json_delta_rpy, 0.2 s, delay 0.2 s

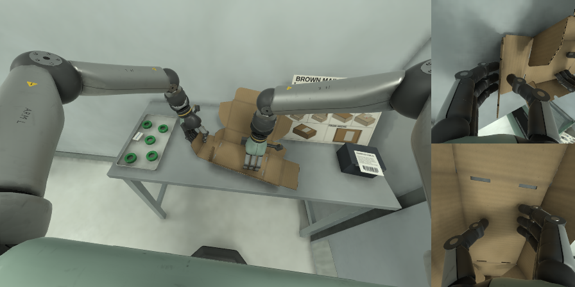R 533 -95 20, -1 2 -100, -100 6 1, 51, tips 0 -36 144, 23 35 146, 0 33 146, -23 33 146. L 603 132 40, -11 -37 -92, -25 -89 39, 12, tips 0 15 145, 23 -15 147, 0 -14 147, -23 -14 147. Base. Camera 128 10 619, 62 7 -78, 12 -99 0

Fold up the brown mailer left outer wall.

{"right": {"grip": 0.24, "thumb": {"thumb_x": 0.0, "thumb_y": 1.2, "thumb_z": -0.1}, "middle": {"middle_x": 0.0, "middle_y": -1.0, "middle_z": 0.0}, "ring": {"ring_x": 0.0, "ring_y": -1.5, "ring_z": 0.0}}, "left": {"position": {"x": -6.5, "y": -11.8, "z": 15.0}, "rotation": {"roll": 3.3, "pitch": -5.6, "yaw": 0.4}, "grip": 0.09}}
